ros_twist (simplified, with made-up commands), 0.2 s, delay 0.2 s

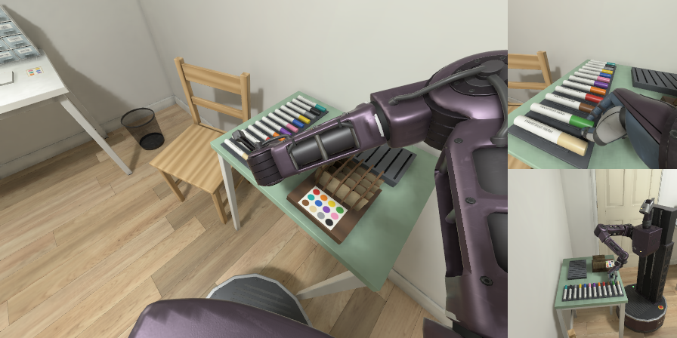R 471 105 18, 30 51 -81, 86 -50 0, 3, tips 13 28 104, 14 50 106, 5 37 56, -8 34 51, -18 33 46. Base. Camera 123 20 409, 59 17 -79, 28 -96 0

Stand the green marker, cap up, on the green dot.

twist: {linear: {x: -0.014, y: -0.088, z: 0.151}, angular: {x: -0.51, y: 0.07, z: 0.20}}
gripper: {position: 0.000}
thumb: {thumb_x: 0.000, thumb_y: 0.000, thumb_z: 0.000}
index: {index_x: 0.000, index_y: 0.000, index_z: 0.000}
middle: {middle_x: 0.000, middle_y: 0.000, middle_z: -0.006}
ring: {ring_x: 0.000, ring_y: -0.001, ring_z: -0.005}
little: {little_x: -0.001, little_y: 0.003, little_z: -0.005}
cmd_vel: {linear: {x: 0.000, y: 0.000}, angular: {z: 0.00}}
